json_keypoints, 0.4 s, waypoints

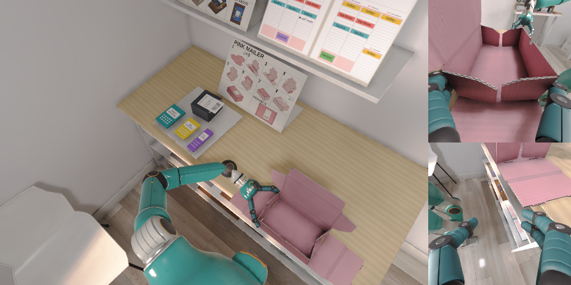R 302 -280 -8, 26 76 -59, 96 -28 6, 76, tips 0 -47 146, 12 46 147, -12 46 147. L 424 101 42, -1 -93 -37, -100 1 0, 126, tips 0 85 139, 12 -84 139, -12 -84 140. Base. Camera 33 -82 1190, 36 42 -84, 66 -75 -9
{"right": {"points": [270.4, -371.8, 62.5, 255.5, -266.7, -11.3, 347.6, -293.3, -5.3], "thumb": [0.0, -47.2, 145.6], "index": [11.5, 45.9, 146.6], "middle": [-11.5, 46.0, 146.8]}, "left": {"points": [424.8, 212.3, 86.7, 351.1, 101.2, 42.4, 497.2, 100.4, 42.2], "thumb": [0.0, 85.1, 138.9], "index": [11.5, -84.4, 139.4], "middle": [-11.5, -83.8, 140.0]}, "base": [0.0, 0.0, 0.000]}

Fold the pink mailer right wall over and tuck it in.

{"right": {"points": [276.0, -328.3, 60.2, 261.1, -222.8, -13.2, 353.8, -249.8, -7.2], "thumb": [0.0, -47.5, 145.6], "index": [11.5, 46.4, 146.6], "middle": [-11.5, 46.4, 146.8]}, "left": {"points": [424.6, 211.4, 85.6, 349.9, 101.2, 41.0, 495.9, 99.5, 39.5], "thumb": [0.0, 73.3, 144.4], "index": [11.5, -74.6, 144.0], "middle": [-11.5, -73.6, 144.6]}, "base": [0.2, 0.1, 0.000]}
